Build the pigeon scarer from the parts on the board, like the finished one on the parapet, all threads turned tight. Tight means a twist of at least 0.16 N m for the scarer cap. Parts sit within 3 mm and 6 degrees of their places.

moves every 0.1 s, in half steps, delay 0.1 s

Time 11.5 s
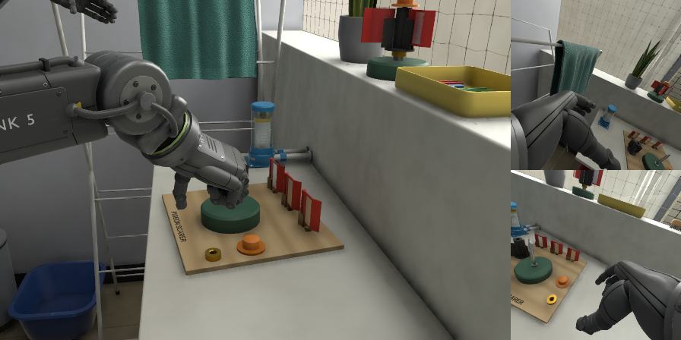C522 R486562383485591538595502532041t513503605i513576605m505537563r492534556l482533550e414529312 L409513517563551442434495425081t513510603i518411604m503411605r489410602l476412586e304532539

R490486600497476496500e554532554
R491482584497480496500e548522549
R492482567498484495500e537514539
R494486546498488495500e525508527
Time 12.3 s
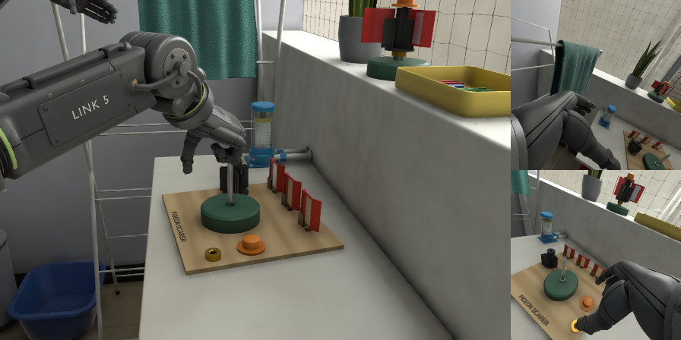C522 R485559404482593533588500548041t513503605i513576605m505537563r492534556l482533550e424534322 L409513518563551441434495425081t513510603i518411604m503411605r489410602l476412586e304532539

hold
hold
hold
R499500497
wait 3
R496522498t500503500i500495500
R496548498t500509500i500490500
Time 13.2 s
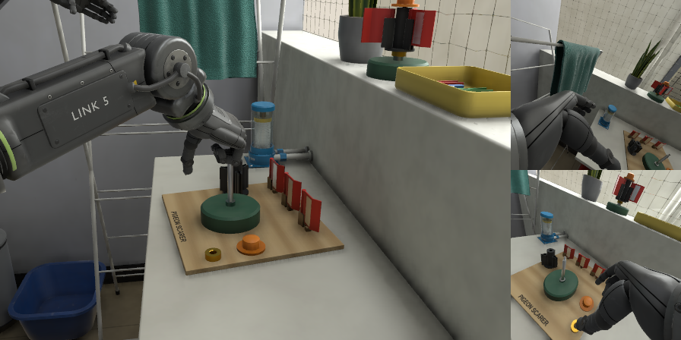C522 R485559404482593533588500548041t513503605i513576605m505537563r492534556l482533550e424534322 L409513518563551441434495425081t513510603i518411604m503411605r489410602l476412586e304532539

R499580497t500512500i500487500
R501600498t500510500i500494500
R499614497t500502500i500496500
R498614499500500500500t500501500
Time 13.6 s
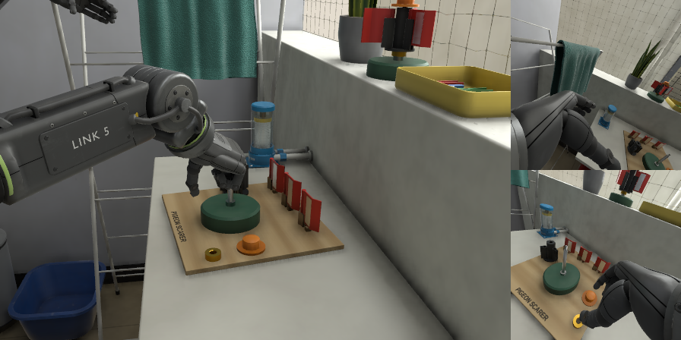C522 R485573404482593533588500548023t513514605i513564605m505537563r492534556l482533550e422539322 L409513518563551441434495425081t513510603i518411604m503411605r489410602l476412586e304532539

R498602499t500499500i500499500
R498582499t501511498i501489498m500500499r500500498l500500499
R496552498t500502500i500499500m500500499r500500499
Rt500509499i500492499
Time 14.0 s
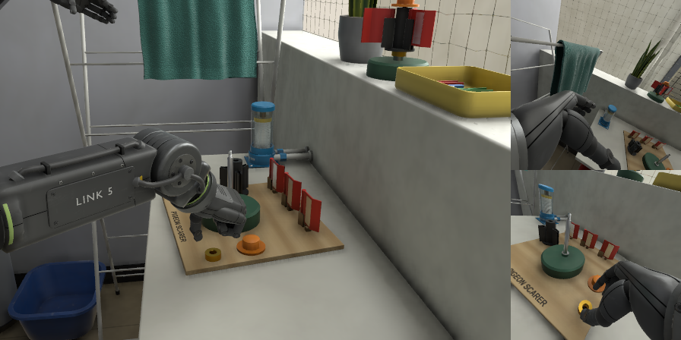C522 R485589404482593533588500548020t513516604i513561605m505537562r492534556l482533550e420544324 L409513518563551441434495425081t513510603i518411604m503411605r489410602l476412586e304532539

Rt499497501i499505501m500500501r500500501l501500500
hold
hold
Rt500498500
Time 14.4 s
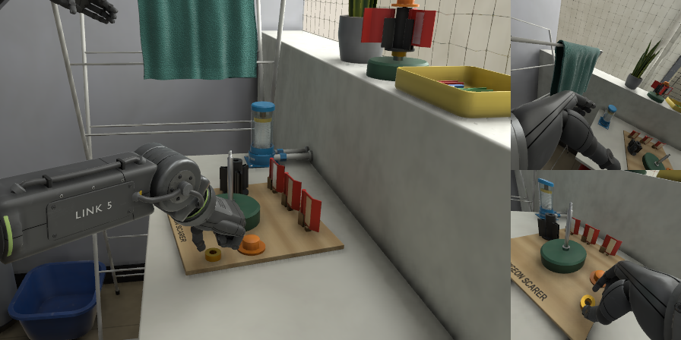C522 R485592404482593533588500548019t512518605i513561605m505537563r492534556l482533550e420545324 L409513518563551441434495425081t513510603i518411604m503411605r489410602l476412586e304532539

R500504500
R499516502
R499526502
R497528501
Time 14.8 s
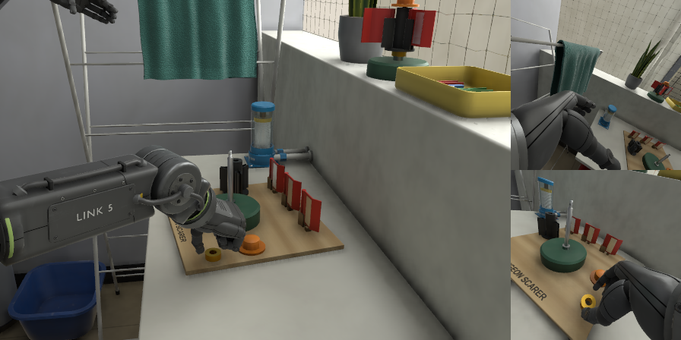C522 R485595404482593533588500548020t512517605i513562605m505537563r492534556l482533550e420546325 L409513518563551441434495425081t513510603i518411604m503411605r489410602l476412586e304532539

R498520499
hold
hold
hold
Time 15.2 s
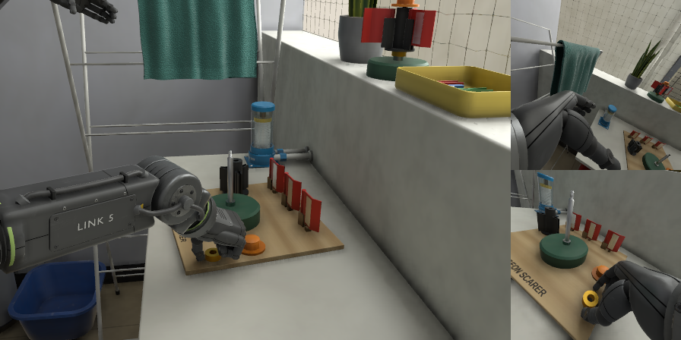C522 R485597404482593533588500548020t513517604i513562605m505537563r492534556l482533550e420547326 L409513518563551441434495425081t513510603i518411604m503411605r489410602l476412586e304532539

hold
R497498501t500505500i500495500
R496496500
Ri500495500
Rt500505500i500495500
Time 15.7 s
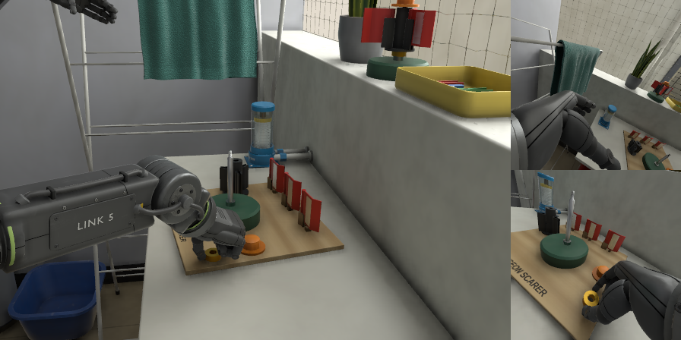C522 R485597404482593533588500548014t513521605i513558605m505537563r492534556l482533550e420547325 L409513518563551441434495425081t513510603i518411604m503411605r489410602l476412586e304532539

Ri500495500
Rt500502499i500497499
Rt500507498i501493498m500500498r500500499l500500499
R498494499t501512496i502488496m500500497r500500497l500500498
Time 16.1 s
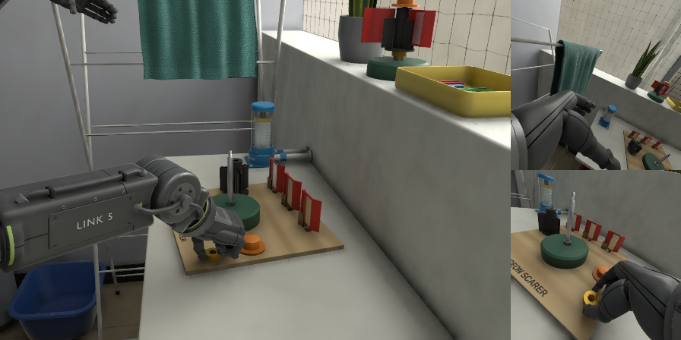C522 R484597404482593533588500548012t513521604i513556605m505537562r492534555l482533550e420547325 L409513518563551441434495425081t513510603i518411604m503411605r489410602l476412586e304532539

R499478502t501514496i502487496
R500454504m500500497l501500498
R501428512r500500498l501500498
R500406518m500500497r500500498
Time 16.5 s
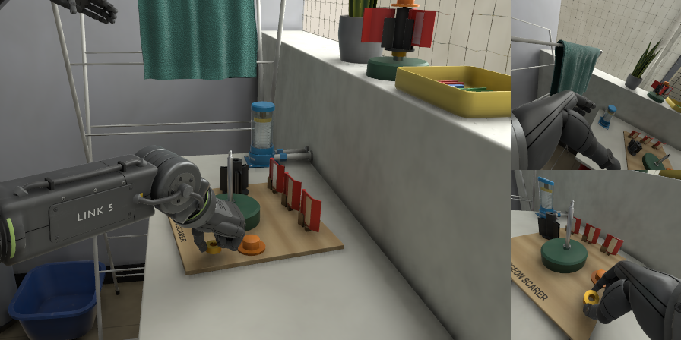C522 R485590405482593533588500548011t513523604i513556605m505537559r492534552l483533547e420545325 L409513518563551441434495425081t513510603i518411604m503411605r489410602l476412586e304532539

R501388525r500500498l500500498
R503378530500498500500e532468513
R505378540m500500498r500500498l500500498e539472525
R507388554
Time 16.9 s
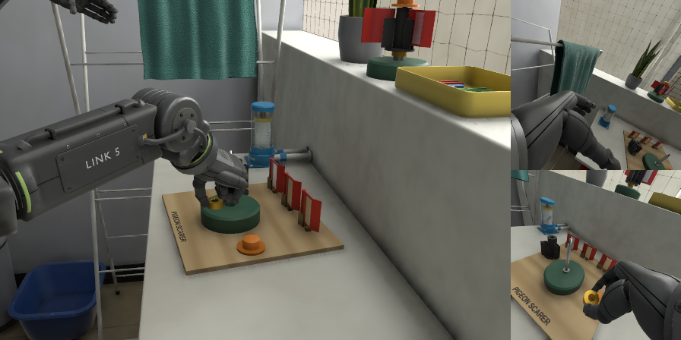C522 R486571410482593533588500548011t513523604i513556605m505537556r492534550l482533545e425540327 L409513518563551441434495425081t513510603i518411604m503411605r489410602l476412586e304532539

R511418580
R514448602m500500498r500501498l500501499
R515476609
R514490602
